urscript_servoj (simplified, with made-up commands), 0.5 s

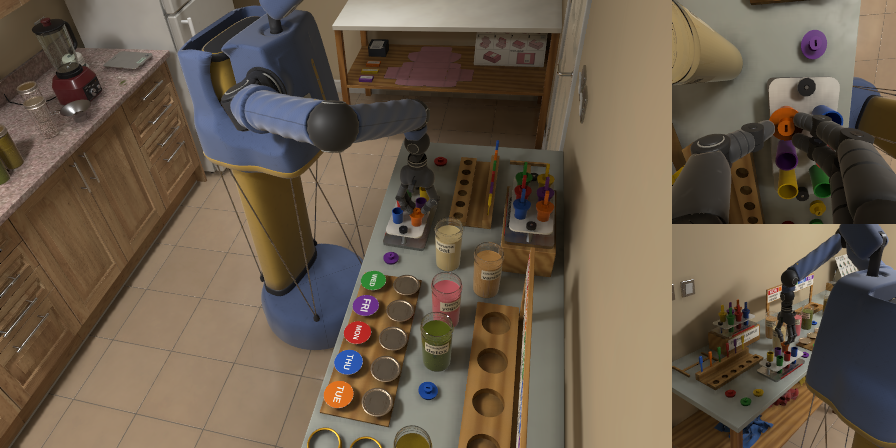R joints 113 28 -121 127 -63 5 -2, 583 -94 135, -1 0 -100, -99 -12 1, 23, tips 0 -24 176, 15 22 177, -15 22 178. Torso joints 698. Base. Camera 1188 -1379 1397, -44 59 -68, 86 50 -11
servoj([1.9777, 0.4896, -2.1126, 2.2187, -1.0963, 0.0928, -0.0372])
rq_move(217)
set_thumb([0.000, -0.024, 0.176])
set_index([0.015, 0.022, 0.177])
set_middle([-0.015, 0.022, 0.178])
set_torso([0.698])
set_base([0.000, 0.000, 0.0000])

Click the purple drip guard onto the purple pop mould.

servoj([2.0017, 0.5589, -2.1185, 2.2519, -1.1148, 0.1088, -0.0746])
rq_move(215)
set_middle([-0.015, 0.023, 0.178])
